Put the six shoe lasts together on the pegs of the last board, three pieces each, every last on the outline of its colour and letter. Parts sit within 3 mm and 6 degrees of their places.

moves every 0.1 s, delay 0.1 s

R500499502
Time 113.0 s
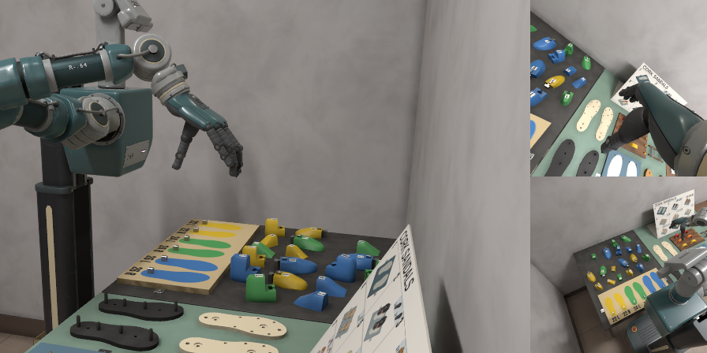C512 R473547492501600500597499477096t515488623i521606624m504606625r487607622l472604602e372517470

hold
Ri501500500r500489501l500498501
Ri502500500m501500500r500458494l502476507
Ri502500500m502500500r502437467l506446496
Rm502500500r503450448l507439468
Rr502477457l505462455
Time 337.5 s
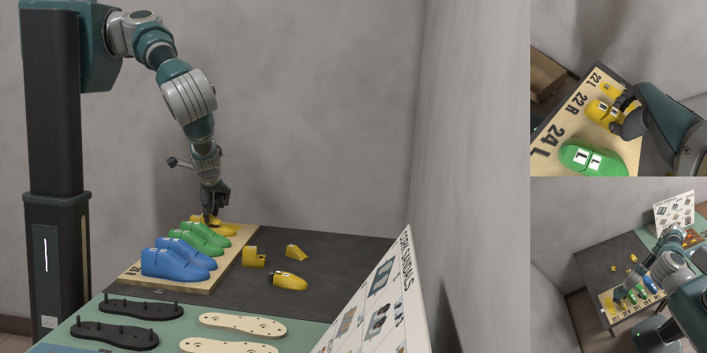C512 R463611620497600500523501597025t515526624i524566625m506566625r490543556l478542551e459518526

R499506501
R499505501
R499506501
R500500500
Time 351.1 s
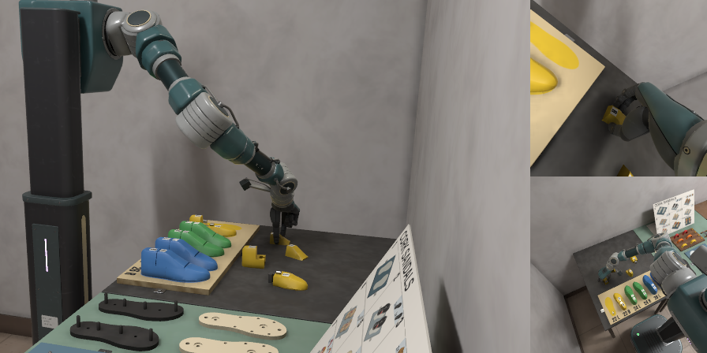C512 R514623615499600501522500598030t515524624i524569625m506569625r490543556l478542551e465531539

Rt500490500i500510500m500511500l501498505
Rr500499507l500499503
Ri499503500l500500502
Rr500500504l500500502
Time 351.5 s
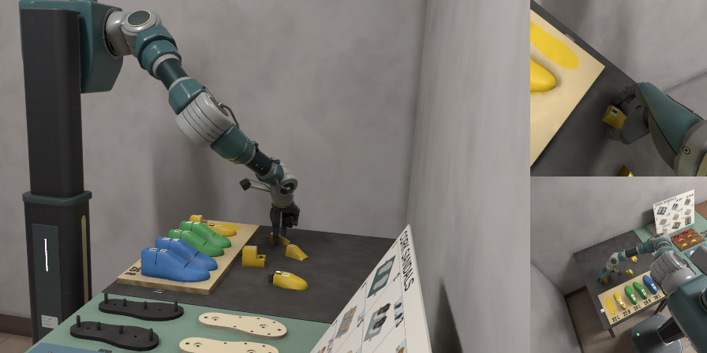C512 R514623615499600501522500598051t515514624i524580625m506581626r490541561l478540555e465531539

Rr500500502
Rr500500502l500500502
R499499500
Rl501500502
R499498501
R499492501
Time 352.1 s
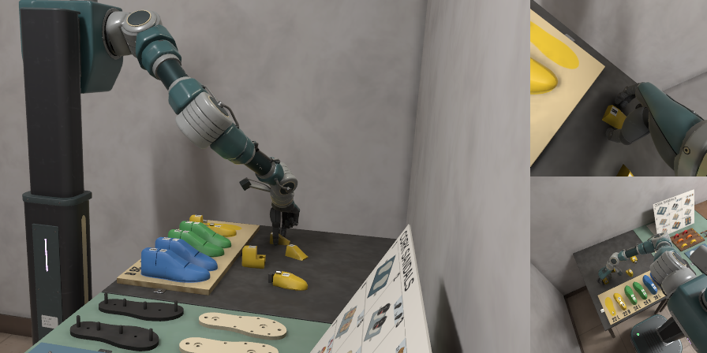C512 R514623615499600501522500598053t515513624i523581625m506581626r490541566l478540559e465531539

R499485501l500499501
R499476501
R499471501
R499466501e497489490
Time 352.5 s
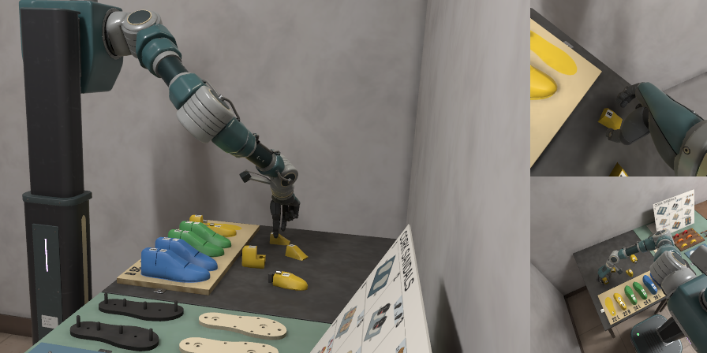C512 R514616615499600501522500597053t515513624i523581625m506581626r490541566l478539560e466528537

R499465501e489499491
R499475500e487506495
Re491508500
R500503501
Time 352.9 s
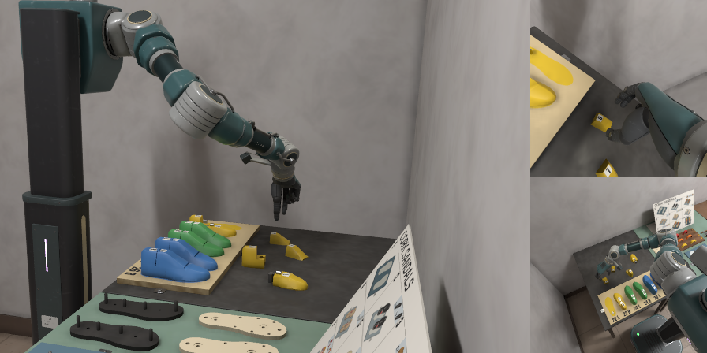C512 R514604615499600501522500597053t515513624i523581625m506582626r490541566l478539560e463525533

R500508501
R499507501
hold
hold
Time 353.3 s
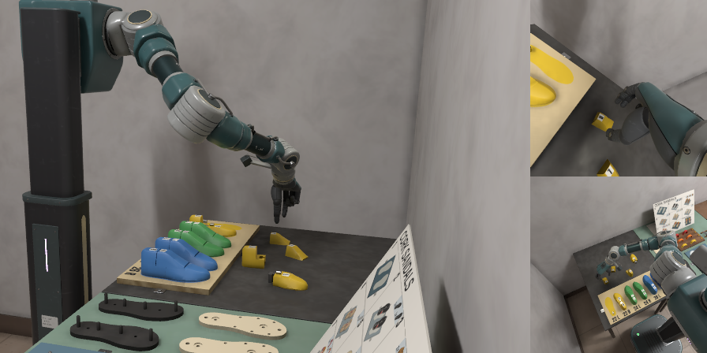C512 R514607615499600501522500598053t515513624i523581625m506582626r490541566l478539560e462528534

hold
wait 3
R499493501t500505500i500495500m500495500
R499487501e496502499
R499485500t500505500i500495500m500495500e492506499
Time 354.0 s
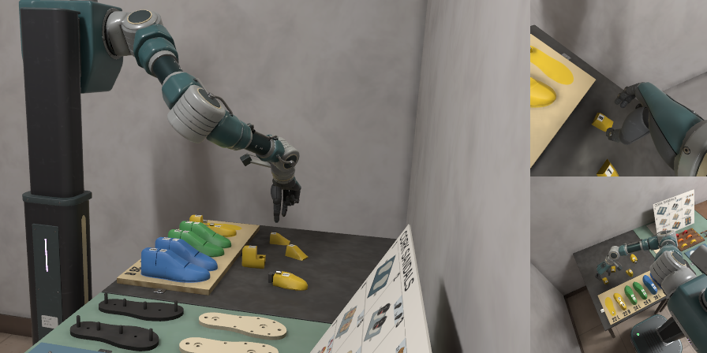C512 R514605615499600501522500598049t515515624i523578625m506579626r490541566l478539560e462527533

R499490499500500499500i500499500m500499500e492508500
R499503500t500508499i500496500m500496499r500500498l501501498
R499514501500500499500t500501500i500499500m500499500r500499500l501500500
R499517501t500506499i500496499m500495499r500500499l500500499
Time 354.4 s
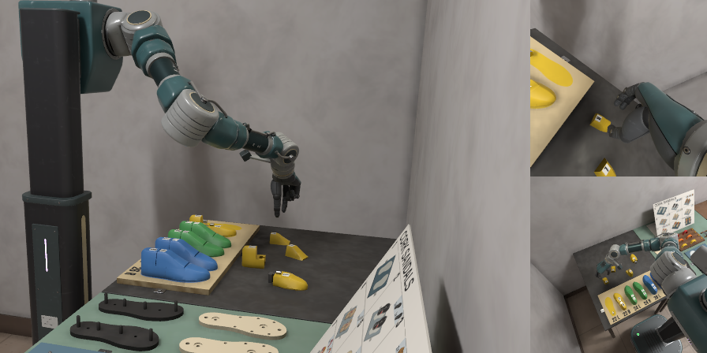C512 R514604615499600501522499598038t515521624i523574625m506575625r490541565l479539559e459530533

R499512500t500497500i500501500m501500500r500500501l500500501
R499507500
hold
hold
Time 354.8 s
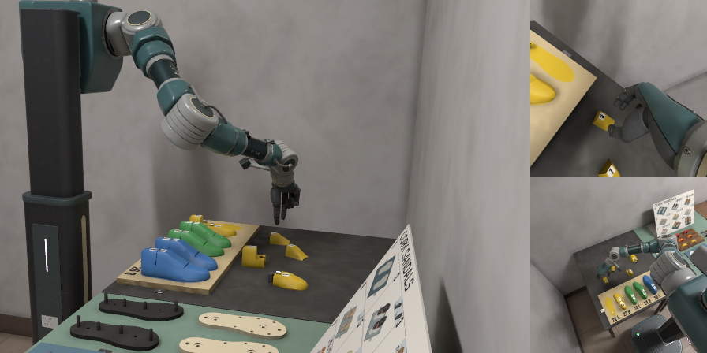C512 R514608614500600501522499598039t515520624i523574625m507574625r490540566l479539560e458532534

hold
R499510501
R499521501
R498528501
R499528501
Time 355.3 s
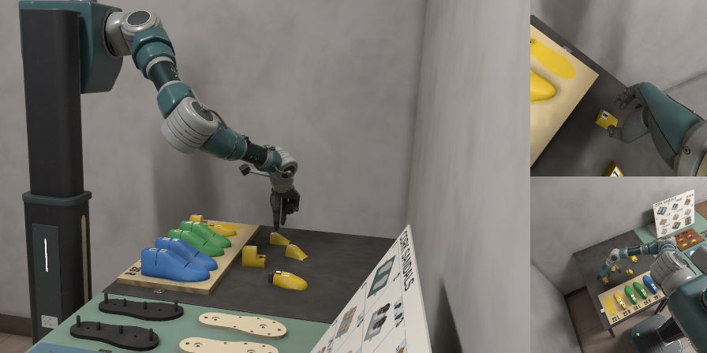C512 R514614615500600501522499597040t515519624i523574625m507574625r490540566l479539560e458534536

R499524501
R499517501
R499509500
hold
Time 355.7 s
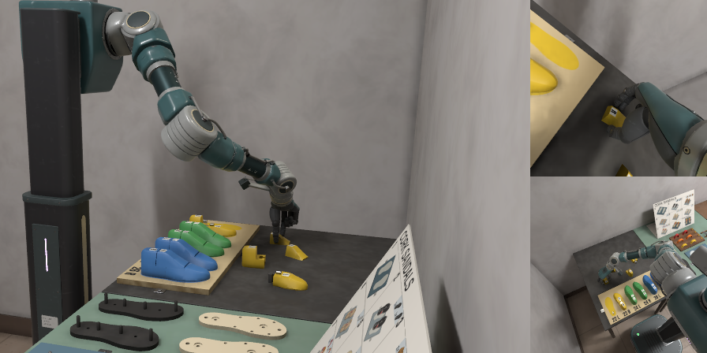C512 R514623615500600501522499598040t515519624i523574625m507574625r490540566l479539560e457539540

hold
hold
Rt500504500i500495500m500496500
hold
Rt500504500i500495500m500496500
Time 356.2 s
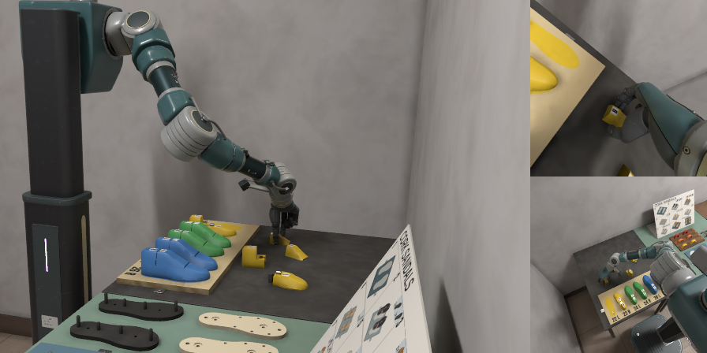C512 R514623615500600501522499598036t515521624i523572625m507572625r490540566l479539560e457539540

Rt500503500i500495500m500496500
Rt500503500i500495500m500496500
Rt500503500i500495500m500496500
Rt500499500i501500500m500495500
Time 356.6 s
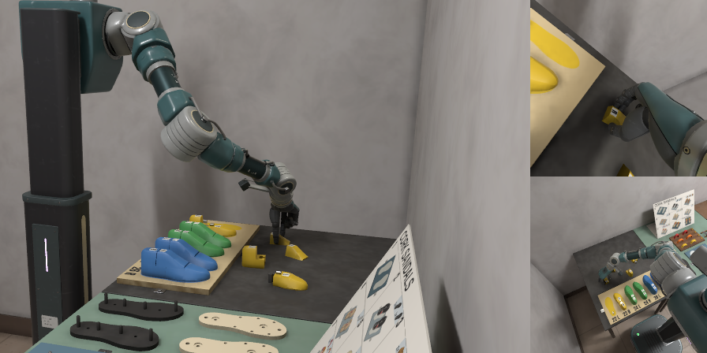C512 R514623615500600501522499598028t515524624i524566626m507567625r490540566l479539560e457539540

Rt500503500i500498500m500499500
Rt501511498i499495499m499497499r500500498l500500498
Rt501520495i498491497m499494497r500500497
R499495501t502520495i499490497m499492497l501500497
